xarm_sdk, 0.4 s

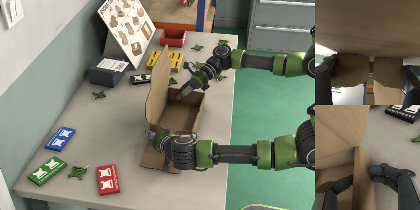R 521 -166 23, 67 23 -70, -1 -95 -32, 8, tips 0 -13 129, 12 10 127, -12 15 129. L 485 48 26, 2 -86 -50, 100 3 0, 126, tips 0 87 138, 12 -73 146, -12 -78 144. Base. Camera 278 985 868, 21 -77 -60, -97 -26 -1
right.set_servo_cartesian([521.1, -166.0, 23.2, -155.7, -39.4, -16.7])
right.set_gripper_position(54)
right.move_thumb(0.0, -13.0, 129.1)
right.move_index(11.5, 9.8, 127.4)
right.move_middle(-11.5, 14.5, 128.9)
left.set_servo_cartesian([484.9, 48.5, 25.8, -179.6, 59.8, 92.1])
left.set_gripper_position(850)
left.move_thumb(0.0, 87.3, 137.9)
left.move_index(11.5, -73.0, 146.3)
left.move_middle(-11.5, -78.3, 143.6)
base.move(0.0, 0.0, 0.0)

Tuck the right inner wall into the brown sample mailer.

right.set_servo_cartesian([522.0, -166.5, 21.3, -177.8, -45.4, -2.4])
right.set_gripper_position(0)
right.move_thumb(0.0, -10.9, 128.0)
right.move_index(11.5, 10.6, 127.5)
right.move_middle(-11.5, 7.5, 126.9)
left.set_servo_cartesian([484.9, 47.0, 25.4, -179.6, 59.8, 92.0])
left.set_gripper_position(848)
left.move_thumb(0.0, 81.9, 140.8)
left.move_index(11.5, -64.1, 149.3)
left.move_middle(-11.5, -77.6, 143.9)
